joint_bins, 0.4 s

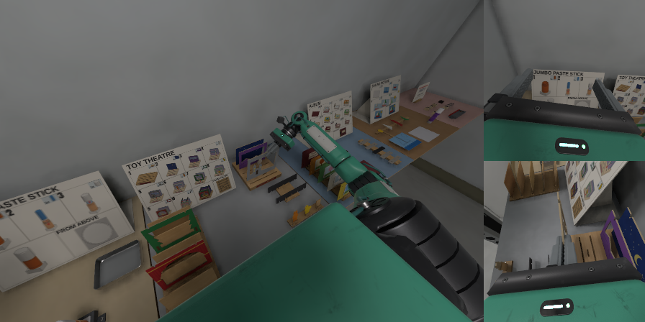R joints 20 53 -7 84 -73 97 -81, 540 -423 206, 0 80 -60, 100 -1 -1, 2. L joints 13 36 49 132 -116 91 -8, 467 516 483, 95 -11 -29, -13 -99 -5, 110. Torso joints 737. Base. Head -30 46. Camera 123 -41 729, 60 -35 -72, -50 -86 0

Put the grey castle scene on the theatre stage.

179 108 102 64 107 141 101 0 128 129 129 128 129 129 129 255 127 128 128 128 128 128
